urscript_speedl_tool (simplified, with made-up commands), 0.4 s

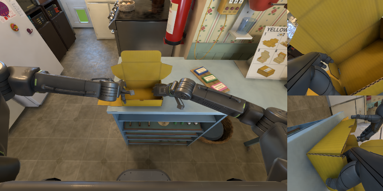R 90 507 398, 11 80 58, -99 8 8, 19, tips 13 23 104, 18 55 106, 4 54 105, -11 52 102, -23 51 92. L -100 478 372, 13 99 9, 9 8 -99, 81, tips 13 11 103, 17 -94 101, 4 -101 98, -10 -95 99, -23 -93 82. Base. Head 0 52. Camera 1344, 0 80 60, 100 0 0

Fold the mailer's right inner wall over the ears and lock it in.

right: speedl(in_tool([-0.003, 0.000, 0.003, 0.00, -0.04, -0.03]), a=5)
right: rq_move(187)
right: set_thumb([-0.003, -0.004, 0.000])
right: set_index([0.000, 0.004, 0.000])
right: set_middle([0.000, 0.002, 0.000])
right: set_ring([-0.001, 0.004, 0.000])
right: set_little([0.000, 0.003, 0.000])
left: speedl(in_tool([0.001, -0.001, -0.011, 0.11, 0.01, 0.01]), a=5)
left: rq_move(11)
left: set_thumb([0.001, -0.024, 0.007])
left: set_index([0.000, 0.006, 0.003])
left: set_middle([-0.001, 0.003, 0.000])
left: set_ring([0.000, 0.005, 0.004])
left: set_little([-0.001, 0.004, 0.001])
set_base([0.000, 0.000, 0.000])
set_head([0.00, 0.00])
